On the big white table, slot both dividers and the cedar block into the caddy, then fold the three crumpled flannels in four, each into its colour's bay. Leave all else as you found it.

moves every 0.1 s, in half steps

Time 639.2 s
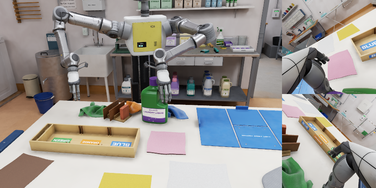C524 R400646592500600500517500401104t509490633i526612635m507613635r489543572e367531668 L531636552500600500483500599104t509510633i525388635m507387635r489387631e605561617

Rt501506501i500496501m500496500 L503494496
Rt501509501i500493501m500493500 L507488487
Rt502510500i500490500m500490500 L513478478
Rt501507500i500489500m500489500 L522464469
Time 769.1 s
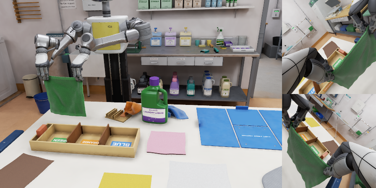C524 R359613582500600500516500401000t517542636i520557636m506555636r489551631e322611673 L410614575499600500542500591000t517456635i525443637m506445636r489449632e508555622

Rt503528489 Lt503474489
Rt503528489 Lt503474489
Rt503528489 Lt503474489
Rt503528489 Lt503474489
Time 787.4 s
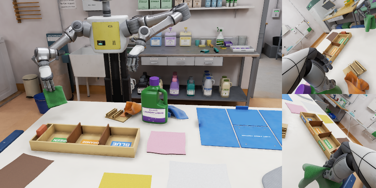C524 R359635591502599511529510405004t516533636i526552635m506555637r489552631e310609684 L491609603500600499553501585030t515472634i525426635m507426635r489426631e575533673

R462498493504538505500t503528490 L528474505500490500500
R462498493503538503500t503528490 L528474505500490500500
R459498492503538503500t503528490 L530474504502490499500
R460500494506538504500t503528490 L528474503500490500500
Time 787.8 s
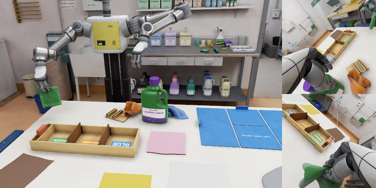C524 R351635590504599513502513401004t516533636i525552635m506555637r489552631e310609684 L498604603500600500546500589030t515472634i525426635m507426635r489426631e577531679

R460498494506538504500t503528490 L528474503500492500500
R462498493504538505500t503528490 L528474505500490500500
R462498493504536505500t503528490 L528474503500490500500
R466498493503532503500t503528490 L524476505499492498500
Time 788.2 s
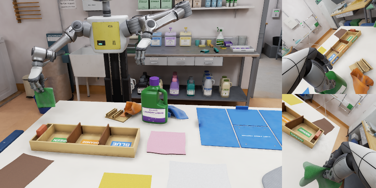C524 R343635588505599516476517404004t516533636i525551635m506555637r489552631e311609682 L503599604499600500540501592030t515472634i525426635m507426635r489426631e579530685

R474498496503524503500t503528490 L520482504499494498500
R482498499502516504500t503528490 L512488503
R491498500501510502500t503528490 L505492502500498500500
R496498502t503528490
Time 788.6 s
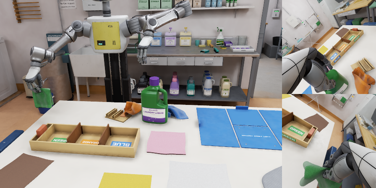C524 R340635587506598516466518408003t516534636i525551635m506555637r489552631e312609681 L506597604500600499538501593030t515472634i525426635m507426635r489426631e580529688

Rt503528490
Rt503528490
Rt503528490
Rt503528490
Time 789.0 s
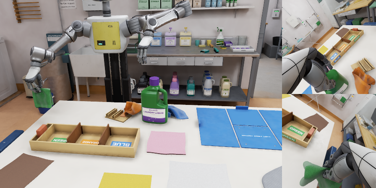C524 R340635587506598516466517408003t516534636i525551635m506555637r489552631e312609681 L506597604500600500538500593030t515472634i525426635m507426635r489426631e580529687

Rt503528490 L497498503
Rt503528490 L495500504
Rt503528490
Rt503528490 L497498503
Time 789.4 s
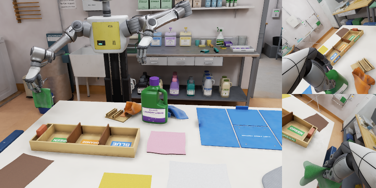C524 R340635587506598516466517408003t516534636i525551635m506555637r489552631e312609681 L505597604500600499538500593030t515472634i525426635m507426635r489426631e580529687

Rt503528490
Rt503528490
Rt503528490
Rt503528490 B501502502
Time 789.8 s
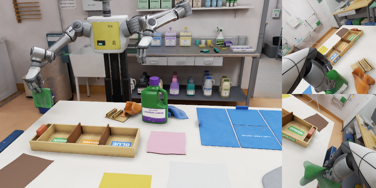C524 R340635587506598516466517408003t516534636i525551635m506555637r489552631e312609681 L505597604500600500538500593030t515472634i525426635m507426635r489426631e580529687

Rt503528490 B506509514
Rt503528490 B514522532
Rt503528490 B520534549
Rt503528490 B523540556
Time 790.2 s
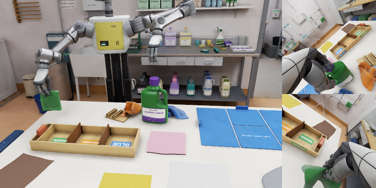C524 R364636571505598517476517405003t516533636i525552635m506555637r489552631e326609665 L527597604501600499528500596030t515472634i525426635m507426635r489426631e591529693

Rt503528490 B523537554
Rt503528490 B518529543
Rt503528490 B510516524
Rt503528490
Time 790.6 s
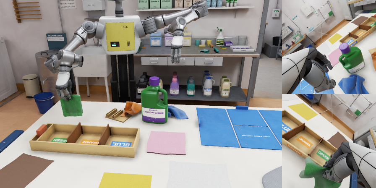C524 R396635556501598518485518403003t516534636i525552635m506555637r489552631e347609643 L554598606499600500518501598030t515472634i525426635m507426635r489426631e608529704

Rt503528490
Rt503528490
Rt503528490
Rt503528490
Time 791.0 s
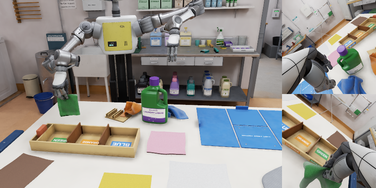C524 R392635557503598517485517403003t516534636i525552635m506555637r489552631e347609644 L550597607500600499518500598030t515472634i525426635m507426635r489426631e608529703

Rt503528490
Rt503528490
Rt503528490
Rt503528490
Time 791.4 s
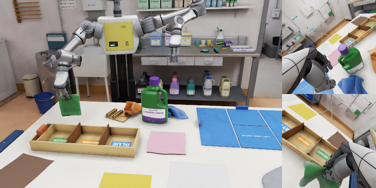C524 R394635557502598517485517403003t516534636i525552635m506555637r489552631e347609643 L552597607500600500518501598030t515472634i525426635m507426635r489426631e608529704

Rt503528490
Rt503528490
Rt503528490
Rt503528490
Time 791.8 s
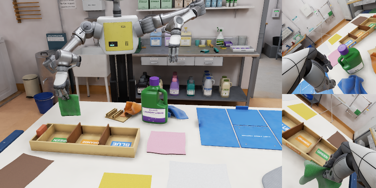C524 R393635557502598517485517403003t516534636i525552635m506555637r489552631e347609643 L551597607500600500519500598030t515472634i525426635m507426635r489426631e608529703

Rt503528490
Rt503528490
Rt503528490
Rt503528490 L498498502
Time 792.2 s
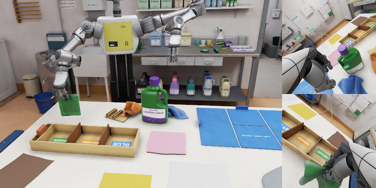C524 R393635557503598517485517403003t516534636i525552635m506555637r489552631e347609643 L551597607500600499519501598030t515472634i525426635m507426635r489426631e608529703

Rt503528490
R498504502502500500500t503528490
R499516504504500499500t503528490
R497536507506500499500t503528490
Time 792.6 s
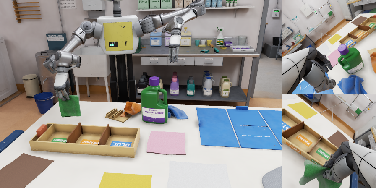C524 R393638558503598519485519403003t516534636i525552635m506555637r489552631e348609643 L552597607500600500519500598030t515472634i525426635m507426635r489426631e608529703

R498556509510500498500t503528490
R495568503510498498500t503528490
R495570495506498499500t503528490
R496566480500500500500t503528490
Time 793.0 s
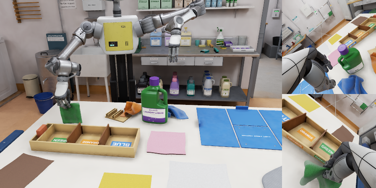C524 R392652557504597525486525404003t516533636i525551635m506554637r489552631e350613645 L551597607500600499519500598030t515472634i525426635m507426635r489426631e608529703

R494558464494500501500t503528490
R491546449488500501500t503528490
R488536439484500502500t503528490
R488532435482500502500t503528490
